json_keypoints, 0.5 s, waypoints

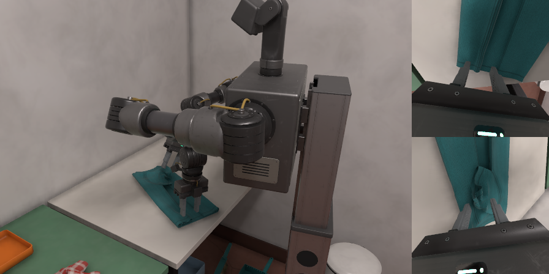R 478 -224 56, 28 43 -86, 46 73 51, 44. L 290 21 42, 5 6 -100, -62 -78 -8, 45. Base. Camera -73 954 764, 28 -87 -40, -95 -31 1
{"right": {"points": [445.1, -275.8, 159.4, 463.4, -247.3, 39.8, 492.9, -200.4, 72.9]}, "left": {"points": [284.1, 14.2, 161.4, 269.9, -4.2, 39.2, 310.0, 46.7, 44.2]}, "base": [0.0, 0.0, 0.000]}

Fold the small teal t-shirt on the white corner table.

{"right": {"points": [445.7, -280.9, 211.6, 456.9, -259.6, 89.7, 483.4, -208.2, 118.2]}, "left": {"points": [286.4, 16.9, 211.5, 266.3, -8.4, 91.4, 306.5, 42.6, 91.5]}}
